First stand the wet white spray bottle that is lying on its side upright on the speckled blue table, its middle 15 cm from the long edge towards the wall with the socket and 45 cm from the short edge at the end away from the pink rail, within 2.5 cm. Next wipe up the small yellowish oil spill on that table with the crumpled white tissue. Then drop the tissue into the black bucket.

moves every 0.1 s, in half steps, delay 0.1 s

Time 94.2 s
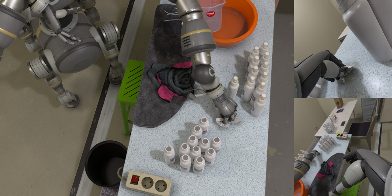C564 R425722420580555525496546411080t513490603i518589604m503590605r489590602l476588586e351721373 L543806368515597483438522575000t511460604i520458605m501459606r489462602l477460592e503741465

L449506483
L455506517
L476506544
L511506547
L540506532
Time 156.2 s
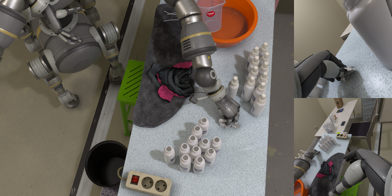C564 R425722420580555525496546411080t513490603i518589604m503590605r489590602l476588586e351721373 L545805368516598484433522571000t511460604i520458605m501459606r489462602l477460592e502741462

L477500493
L474498505
L477500515
L483502523
L490500526
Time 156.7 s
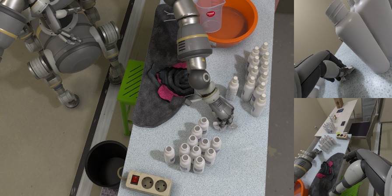C564 R425722420580555525496546411080t513490603i518589604m503590605r489590602l476588586e351721373 L539805366516598484433522571000t511460604i520458605m501459606r489462602l477460592e502740463

L502498526
L513500520
L520502510
L524500499
L524500489
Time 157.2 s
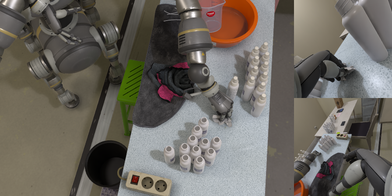C564 R425722420580555525496546411080t513490603i518589604m503590605r489590602l476588586e351721373 L539805372516598484433522571000t511460604i520458605m501459606r489462602l477460592e504739468

L523500480
L513500475
L504500472
L493500478
L482500486
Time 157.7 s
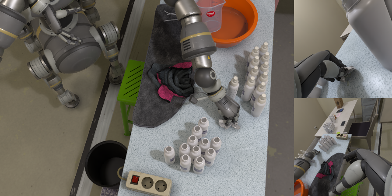C564 R425722420580555525496546411080t513490603i518589604m503590605r489590602l476588586e351721373 L545805367515598484433522571000t511460604i520458605m501459606r489462602l477460592e502740462

L478500497
L474500505
L478500517
L484498525
L492498526
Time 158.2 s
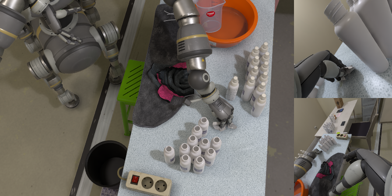C564 R425722420580555525496546411080t513490603i518589604m503590605r489590602l476588586e351721373 L539806367516598485433522571000t511460604i520458605m501459606r489462602l477460592e502739463

L501500524
L513502517
L523500510
L526500498
L525500486
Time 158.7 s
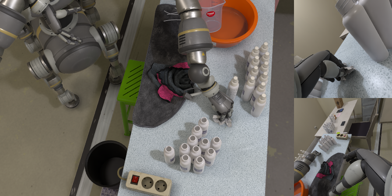C564 R425722420580555525496546411080t513490603i518589604m503590605r489590602l476588586e351721373 L540805372516598484433522571000t511460604i520458605m501459606r489462602l477460592e504738468

L520500477
L512500473
L500500474
L490500480
L481500489
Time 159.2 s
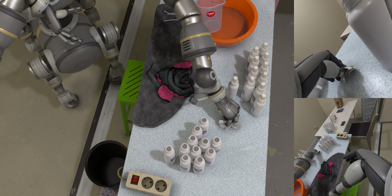C564 R425722420580555525496546411080t513490603i518589604m503590605r489590602l476588586e351721373 L544805367515598485433522571000t511460604i520458605m501459606r489462602l477460592e501740461

L475500497
L475500510
L477500520
L487500525
L494500525
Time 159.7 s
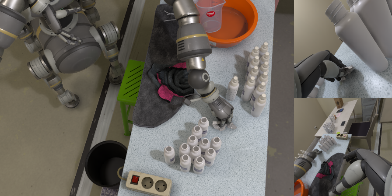C564 R425722420580555525496546411080t513490603i518589604m503590605r489590602l476588586e351721373 L539805367516598484433522571000t511460604i520458605m501459606r489462602l477460592e502738463

L507500522
L515500516
L523500507
L525498496
L515492493
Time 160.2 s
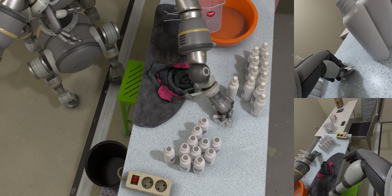C564 R425722420580555525496546411080t513490603i518589604m503590605r489590602l476588586e351721373 L541805372516598484433522571000t511460604i520458605m501459606r489462602l477460592e504738467

L505484496
L507476492
L512474483
L517478469
L519482465e486516468
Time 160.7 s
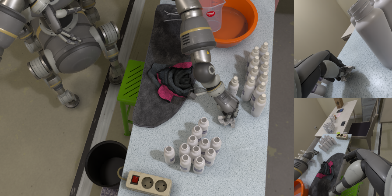C564 R425722420580555525496546411080t513490603i518589604m503590605r489590602l476588586e351721373 L544801370516598485433522571000t511460604i520458605m501459606r489462602l477460592e503736465

L513490477e491518482
hold
hold
hold
hold
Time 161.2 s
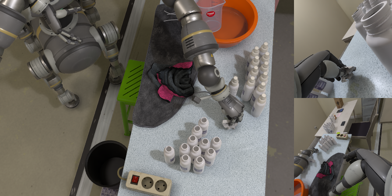C564 R425722420580555525496546411080t513490603i518589604m503590605r489590602l476588586e351721373 L547798365516598484433522571000t511460604i520458605m501459606r489462602l477460592e501739461

hold
hold
L507496490
L511492481
L506494485
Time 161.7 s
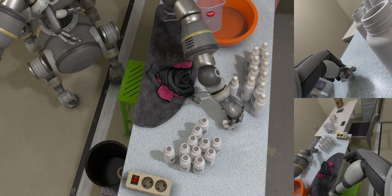C564 R425722420580555525496546411080t513490603i518589604m503590605r489590602l476588586e351721373 L548798364516598484433522571000t511460604i520458605m501459606r489462602l477460592e500739459

hold
hold
L500500500
hold
hold
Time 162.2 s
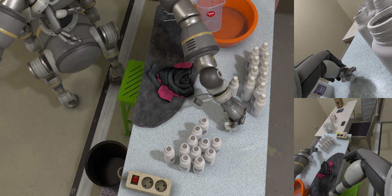C564 R425722420580555525496546411080t513490603i518589604m503590605r489590602l476588586e351721373 L548797362516598484433522571000t511460604i520458605m501459606r489462602l477460592e499740457

hold
L497508512500494500500
L492516526500488500500
L490520536500484500500
L488520537499482498500
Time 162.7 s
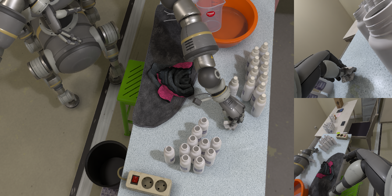C564 R425722420580555525496546411080t513490603i518589604m503590605r489590602l476588586e351721373 L548799365516598485430522568000t511460604i520458605m501459606r489462602l477460592e500739460

L486522534500484500500
L485522527500486500500
L486518521500488500500
L489516519500492500500
L502508509500496500500
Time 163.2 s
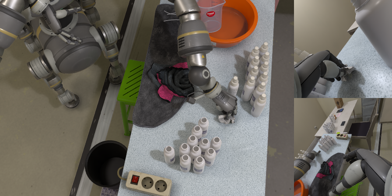C564 R425722420580555525496546411080t513490603i518589604m503590605r489590602l476588586e351721373 L544805373519597487421523557000t511460604i520458605m502459606r489462602l477460592e503738465

L516502501
L523500490
L523502485
L518502481
L511500481
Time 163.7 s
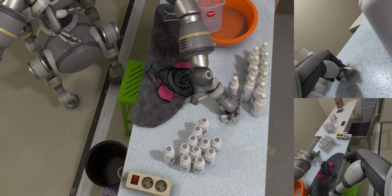C564 R425722420580555525496546411080t513490603i518589604m503590605r489590602l476588586e351721373 L547806373519597487420523556000t511460604i520458605m502459606r489462602l477460592e502739463

L499500483
L491500489
L483500498
L476498505
L477500513
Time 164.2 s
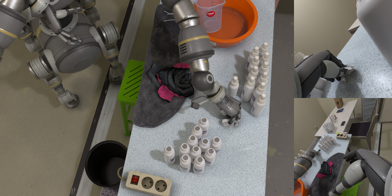C564 R425722420580555525496546411080t513490603i518589604m503590605r489590602l476588586e351721373 L547806369519597487420523556000t511460604i520458605m502459606r489462602l477460592e501740460

L481500517
L487500520
L495500519
L505500514
L515500506
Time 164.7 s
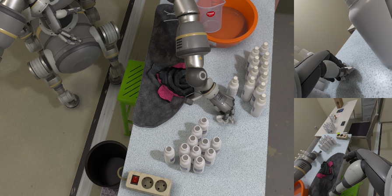C564 R425722420580555525496546411080t513490603i518589604m503590605r489590602l476588586e351721373 L542806374519597487420523556000t511460604i520458605m502459606r489462602l477460592e503738465

L520500497
L524500489
L522500483
L517500479
L508500481
